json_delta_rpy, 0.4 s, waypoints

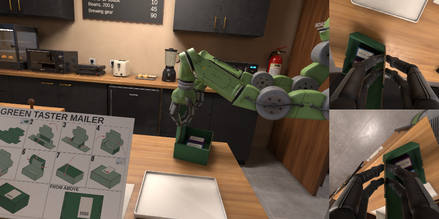R 643 -161 967, 8 16 -98, -91 42 -1, 0, tips 18 -4 146, 18 8 146, -18 7 146, -18 -5 146. L 635 103 967, 9 -16 -98, 88 47 1, 0, tips 18 7 146, 18 -5 146, -18 -6 147, -18 6 146. Base. Camera 450 873 1243, 30 -91 -28, -94 -34 8

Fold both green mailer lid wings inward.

{"right": {"position": {"x": -19.2, "y": 9.1, "z": -5.0}, "rotation": {"roll": 2.5, "pitch": -3.4, "yaw": -25.2}, "thumb": {"thumb_x": 0.0, "thumb_y": 21.5, "thumb_z": -12.5}, "index": {"index_x": 0.0, "index_y": -28.3, "index_z": -17.2}, "middle": {"middle_x": 0.0, "middle_y": -32.1, "middle_z": -19.6}, "ring": {"ring_x": 0.0, "ring_y": 29.7, "ring_z": -19.3}}, "left": {"position": {"x": -18.8, "y": -6.7, "z": -5.0}, "rotation": {"roll": -1.8, "pitch": -3.5, "yaw": 25.7}, "thumb": {"thumb_x": 0.1, "thumb_y": -19.4, "thumb_z": -11.3}, "index": {"index_x": 0.0, "index_y": 28.9, "index_z": -19.0}, "middle": {"middle_x": 0.0, "middle_y": 32.6, "middle_z": -20.6}, "ring": {"ring_x": 0.0, "ring_y": -30.7, "ring_z": -20.5}}, "base": {"forward": -0.1, "left": 0.3, "turn_left": 0.0}}
